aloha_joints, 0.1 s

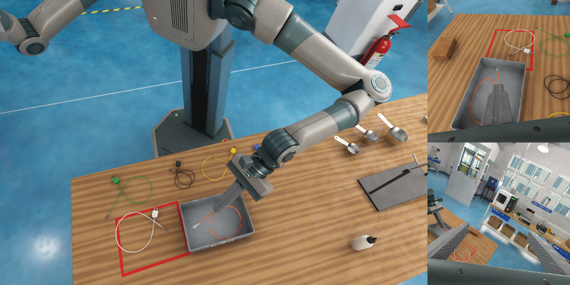R joints 54 27 -8 115 -93 75 -26, 627 -105 473, 40 91 -13, 89 -34 32, 128. L joints -24 73 13 125 -116 47 10, 522 445 76, 62 -26 -74, -38 -93 1, 0. Torso joints 739. Camera 734 506 780, -48 -23 -85, -52 85 6
[-0.421, 1.279, 0.226, 2.184, -2.027, 0.825, 0.181, 0.00, 0.946, 0.471, -0.135, 2.001, -1.626, 1.307, -0.462, 1.00, 0.739]

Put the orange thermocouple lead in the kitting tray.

[-0.380, 1.236, 0.122, 2.168, -2.105, 0.796, 0.187, 0.00, 0.946, 0.471, -0.135, 2.001, -1.626, 1.308, -0.462, 1.00, 0.738]
